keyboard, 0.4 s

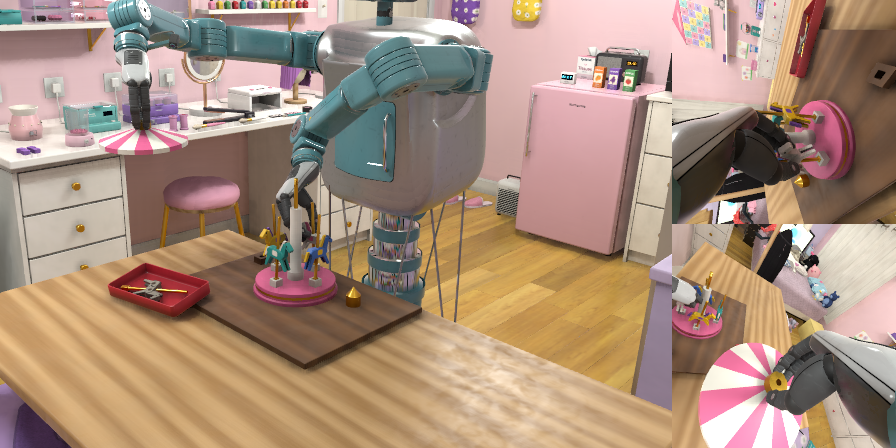R -375 271 1376, 0 100 0, 20 0 -98, 22, tips 14 23 124, 23 61 125, 6 60 126. L -43 471 1311, 42 81 -40, 65 4 76, 16, tips 14 -30 124, 24 -60 126, 6 -61 125. Base. Camera 587, 1 33 95, 100 -2 0

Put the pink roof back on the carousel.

R> d65 f1 s25 k1 l2 x15 L> a2 r63 w8 i1 j1 z9 thumb 0 2 0 index 0 -5 -1 middle 0 -4 0
